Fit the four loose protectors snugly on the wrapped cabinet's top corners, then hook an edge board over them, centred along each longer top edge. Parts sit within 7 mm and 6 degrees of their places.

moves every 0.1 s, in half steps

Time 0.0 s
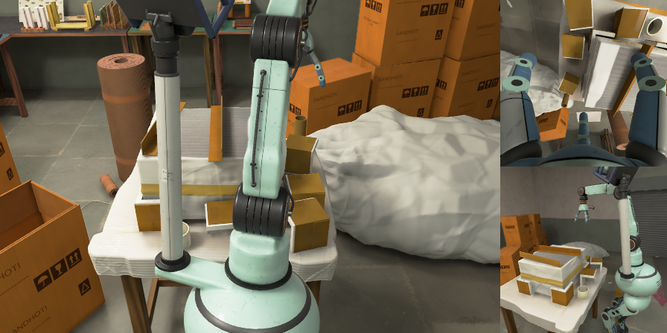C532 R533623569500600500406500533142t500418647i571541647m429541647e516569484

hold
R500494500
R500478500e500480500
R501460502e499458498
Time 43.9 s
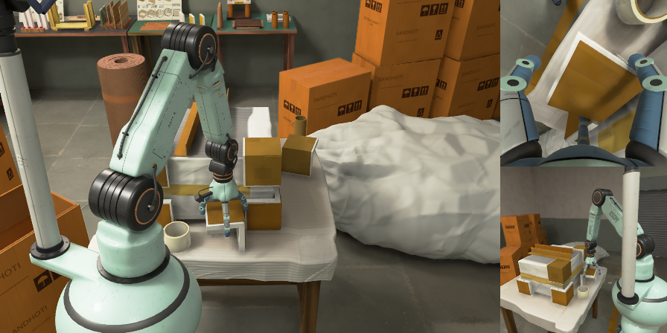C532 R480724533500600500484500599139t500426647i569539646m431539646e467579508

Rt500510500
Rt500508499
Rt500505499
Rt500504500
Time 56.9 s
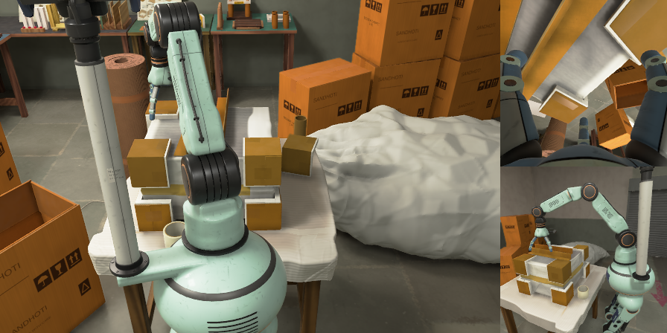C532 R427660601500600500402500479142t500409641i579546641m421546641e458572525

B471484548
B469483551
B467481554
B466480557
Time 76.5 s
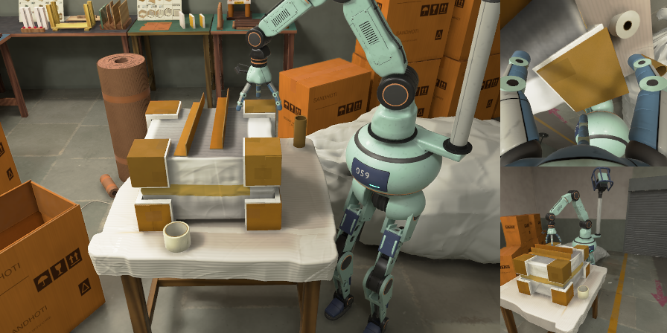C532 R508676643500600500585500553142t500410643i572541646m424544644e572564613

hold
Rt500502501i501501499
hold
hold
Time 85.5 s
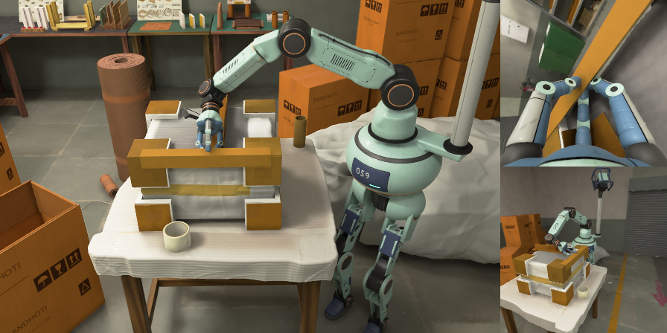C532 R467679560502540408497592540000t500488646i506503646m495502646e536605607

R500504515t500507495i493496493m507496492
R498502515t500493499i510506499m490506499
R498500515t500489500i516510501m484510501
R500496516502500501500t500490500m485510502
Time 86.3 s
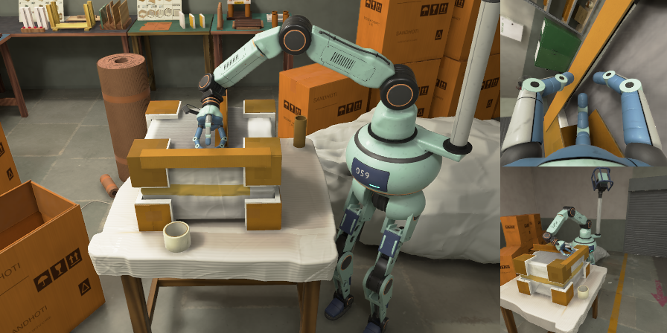C532 R467678567501545411498589545036t500475646i522513647m476513646e537602610

R499460527525500501500i500499500
R502440524524498504500i499499500m502499500
R503430526521494509500m504497500
R503436534523484523500
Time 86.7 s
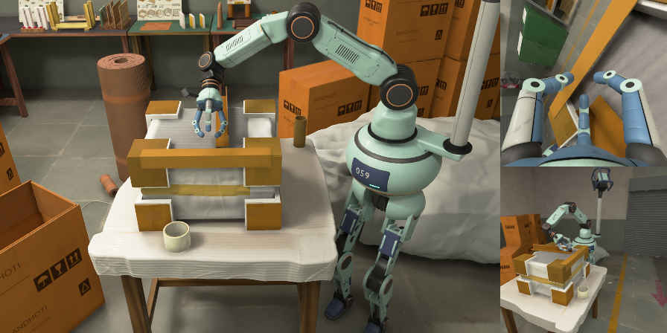C532 R467667573501560420493580560037t500475646i522513647m476515647e543592609

R505450540526474534500
R506460544529468538500m501499500
R506464546531468537500
R507466548533466537500
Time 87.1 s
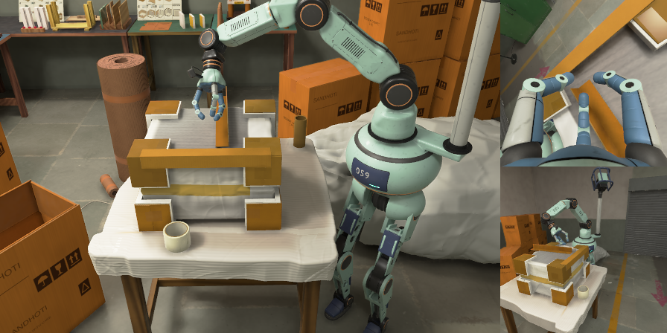C532 R468658583498575434460560569035t500475646i522513647m478513647e550583608

R508468552534464534500
R509476556533464530500
R512482559535462528500
R512490561535460524500
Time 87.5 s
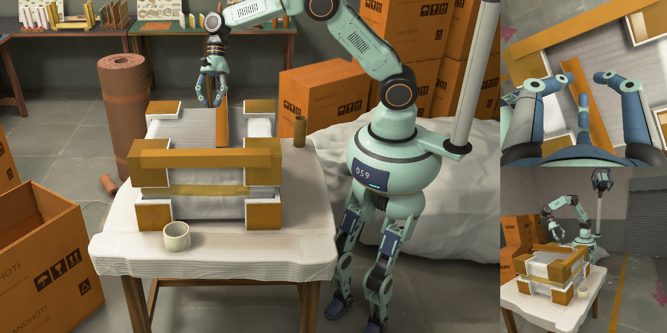C532 R470652596493588453429529565035t500475646i522513647m478513647e556576608

R512496561534458520500
R512508561535456513500
R513516563536454511500
R512526559533454508500
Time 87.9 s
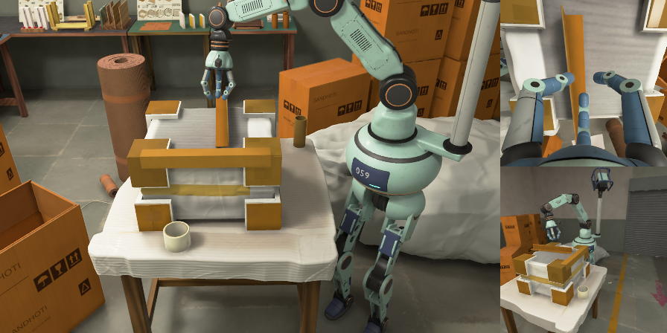C532 R473654611493597475409504541035t500475646i522513647m478513647e559573608

R512532553532454502500
R510538545529452498500
R509540533524456496500
R505534519517466495500
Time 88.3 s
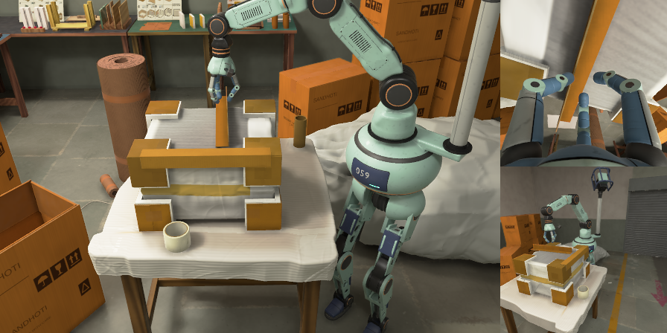C532 R475662621498600494400499508035t500475646i522513647m478513647e557575607

R502526508512478497500
R501514502508490498500
hold
R500500500500500500500
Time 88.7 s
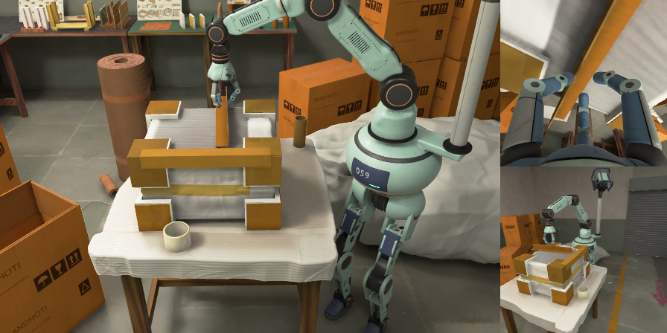C532 R475665622500600500400500497035t500475646i522513647m478513647e556576606

hold
hold
R505510511500496500500t500504500i495497500m504497500
R511522524500492500500
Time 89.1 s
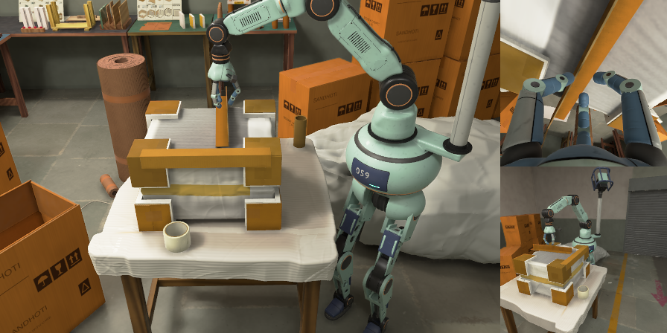C532 R476666623500600500400500496033t500476646i521512647m479512647e556576607

R511530524500492500500t500504500i495497500m505497500
R509534518500494500500t500504500i495497500m505497500
R505532509t500504500i495497500m505497500
R501526502t500504501i495497500m505497500
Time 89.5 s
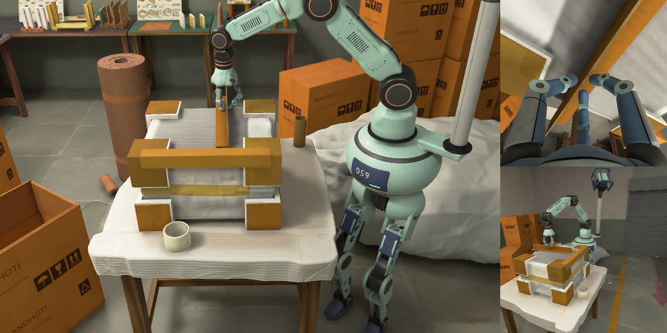C532 R477673627500600500400500492020t500481646i515509647m484509647e555577609

R500514500t500504500i495497499m505497499
Rt500505500i495497500m505497500
Rt500506500i495497500m505498500
Rt500505500i495497500m504498500
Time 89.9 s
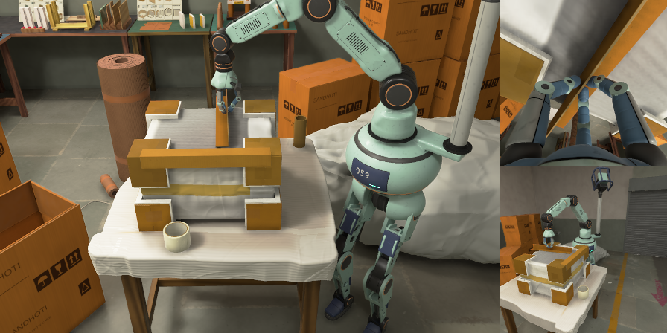C532 R477675627500600500400500492008t500487647i510506647m490506647e555578609

Rt500505500i494497500m505497500
Rt500500499m503498499
Rt500509495i489493492m510494493
R500498500t500517490i481488484m519489485
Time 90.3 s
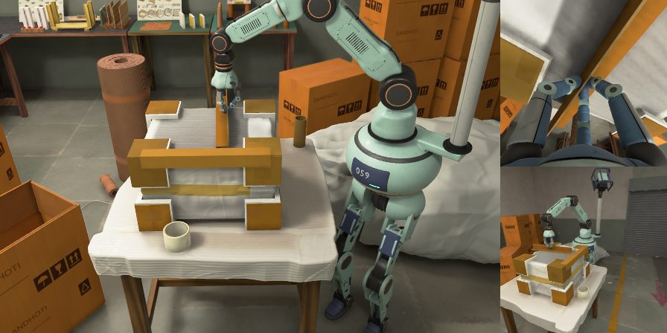C532 R477674627500600500400500492002t500488647i506504648m493504647e555578609

R500474500t500523486i475485478m525485480
R500448500502496501500i477485480m523486481
R500432500513480501500m523486481
R500426500525462501500t500520488i476485480
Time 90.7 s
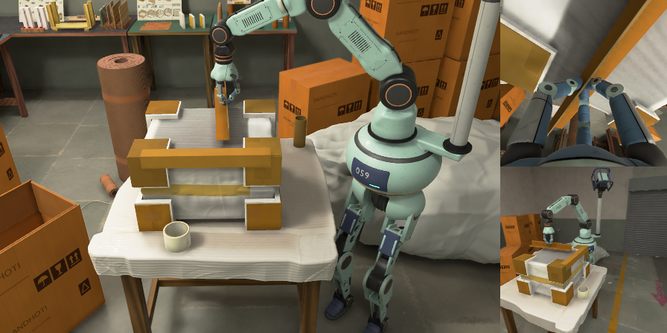C532 R477665628499600504401500485000t500490646i505504646m494504645e558574607

R501424502533456499500
R501426504534456497500
R498426509536456494500
R496426518538456494500
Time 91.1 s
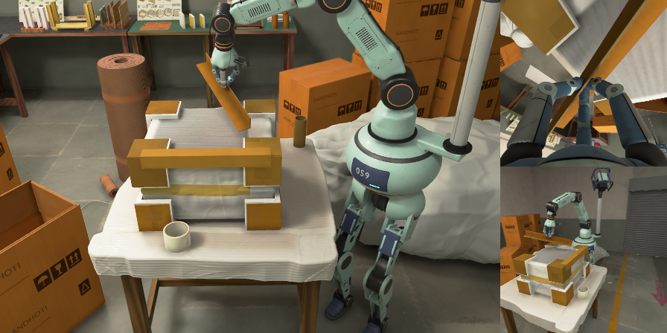C532 R477648630495596528412509454000t500490646i505504646m494504645e564569601

R496432530539460491500
R494442547540464487500
R484462564543466482500
R477486575543470476500
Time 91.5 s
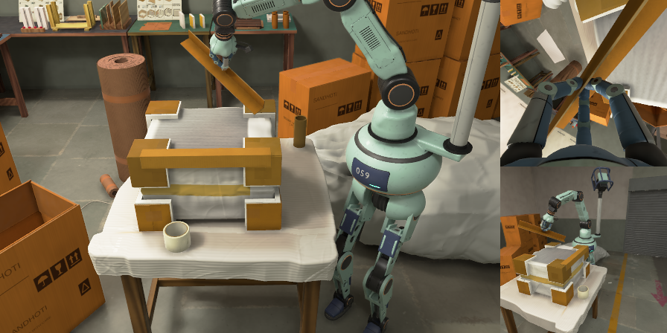C532 R475636640492584554430534437000t500490646i505504646m494504645e565568599

R470506574542474472500
R467524569539474469500
R467542555538474465500
R471556537535474461500
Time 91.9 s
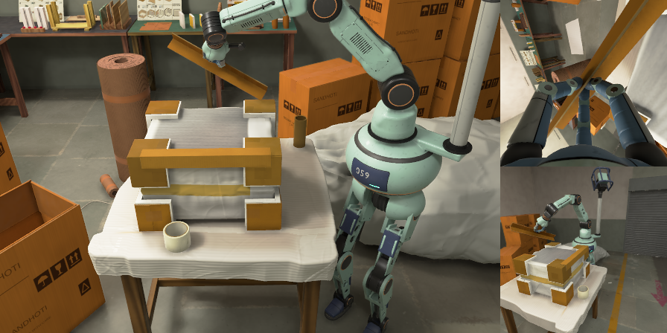C532 R469639656496566575454566440000t500490646i505504646m494504645e554577601

R477564521533474460500
R480568512530474459500
R483570505528474457500
R485570500525476462500
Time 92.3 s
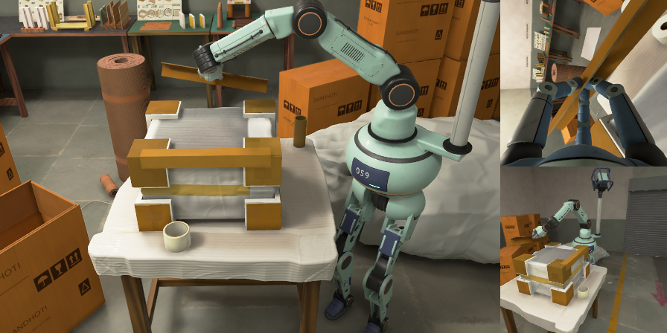C532 R464653659498547588489587453000t500490646i505504646m494504645e544589599

R487576497517486477500
R487580497
R487566499
R492546500
